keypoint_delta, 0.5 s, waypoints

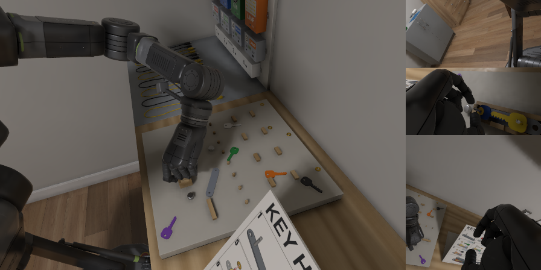R -175 -29 249, 0 100 0, 100 0 1, 11, tips 18 29 106, 17 65 108, 6 44 74, -10 40 66, -21 39 60. L -101 470 348, 0 100 -1, 53 0 85, 7, tips 17 -31 107, 19 -61 108, 7 -45 63, -10 -43 56, -22 -42 51. Base. Camera 533, -8 70 71, 99 12 0

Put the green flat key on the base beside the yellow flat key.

R500500500495500500504500500t500499500i500500500m500500501r500501500l501500500 L531467523489501500511501501t500500500i500500500m500502510r500504509l501503506 B500500500
